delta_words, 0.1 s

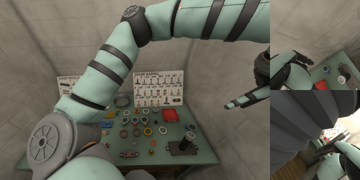R 213 626 -121, -2 93 36, -19 -36 91, 81, tips 13 -10 103, 18 89 104, 3 90 105. L 277 213 175, -38 92 2, -88 -36 -30, 61, tips 13 10 103, 13 -89 104, 5 -37 63. Base. Head 45 36. Camera 639, -3 63 78, 100 5 0

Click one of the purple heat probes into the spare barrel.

R right 0t500500500 L left 29 down 57 away 21 tipnear 5 cw 15 tipleft 8 open 1t500500500i500500500m500500500 B500500500 E500500
